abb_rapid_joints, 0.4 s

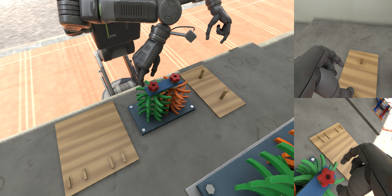R joints 131 0 -108 64 -84 113 -53, 565 -46 231, 2 0 -100, 28 -96 0, 28, tips 6 19 123, 19 79 126, 7 44 68, -10 41 59, -22 41 54. L joints 136 84 -100 121 78 -75 85, 485 352 235, 29 -41 -86, -81 -58 0, 33, tips 15 -14 124, 15 -80 125, 7 -43 74, -10 -40 66, -21 -39 60. Torso joints 174. Base. Camera 905 -223 626, -54 26 -80, 46 89 -1
T_ROB_R: MoveAbsJ [131.0,-0.2,-108.1,63.6,-84.0,112.6,-53.0], vmax, fine, tool0;
T_ROB_R: g_MoveTo 27.7;
T_ROB_R: Set_thumb [6.1,18.6,123.1];
T_ROB_R: Set_index [18.6,79.1,125.6];
T_ROB_R: Set_middle [6.7,43.5,67.6];
T_ROB_R: Set_ring [-10.2,41.4,58.8];
T_ROB_R: Set_little [-22.3,41.2,53.9];
T_ROB_L: MoveAbsJ [136.4,83.7,-99.6,121.1,77.5,-74.8,84.5], vmax, fine, tool0;
T_ROB_L: g_MoveTo 32.7;
T_ROB_L: Set_thumb [14.6,-13.8,124.2];
T_ROB_L: Set_index [14.6,-79.7,125.3];
T_ROB_L: Set_middle [6.6,-43.2,74.1];
T_ROB_L: Set_ring [-9.6,-40.0,66.1];
T_ROB_L: Set_little [-21.4,-39.5,59.9];
Set_torso [174.2];
Set_base [0.0,0.0,0.0];

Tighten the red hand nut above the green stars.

T_ROB_R: MoveAbsJ [140.1,14.2,-111.5,86.0,-83.5,100.3,-60.3], vmax, fine, tool0;
T_ROB_R: g_MoveTo 35.3;
T_ROB_R: Set_thumb [14.1,12.6,124.1];
T_ROB_R: Set_index [15.1,80.7,125.1];
T_ROB_R: Set_middle [5.7,43.5,73.6];
T_ROB_R: Set_ring [-10.2,38.8,63.7];
T_ROB_R: Set_little [-21.1,38.8,59.0];
T_ROB_L: MoveAbsJ [136.3,83.7,-99.6,121.0,77.5,-74.7,84.4], vmax, fine, tool0;
T_ROB_L: g_MoveTo 32.9;
T_ROB_L: Set_thumb [14.7,-14.3,124.2];
T_ROB_L: Set_index [14.6,-79.9,125.3];
T_ROB_L: Set_middle [6.6,-43.2,74.2];
T_ROB_L: Set_ring [-9.6,-40.0,66.2];
T_ROB_L: Set_little [-21.2,-39.5,60.0];
Set_base [0.1,0.0,0.0];
